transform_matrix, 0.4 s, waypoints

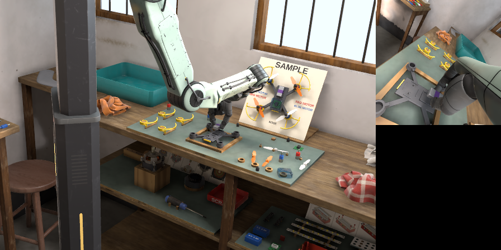R 452 321 71, -2 4 -100, -60 80 4, 6, tips 19 39 149, 21 74 150, 8 54 76, -14 51 67. Base. Camera -202 -1378 838, 27 88 -40, 96 -27 6
matrix: -0.798 -0.602 -0.020 0.452 -0.602 0.797 0.038 0.321 -0.007 0.042 -0.999 0.071; gripper: 0.006; thumb: 0.019 0.039 0.149; index: 0.021 0.074 0.150; middle: 0.008 0.054 0.076; ring: -0.014 0.051 0.067
base: 0.000 0.000 0.000

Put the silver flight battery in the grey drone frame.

matrix: -0.776 -0.631 -0.023 0.452 -0.631 0.775 0.026 0.315 0.001 0.035 -0.999 0.064; gripper: 0.000; thumb: 0.020 0.051 0.145; index: 0.023 0.061 0.146; ring: -0.014 0.051 0.068
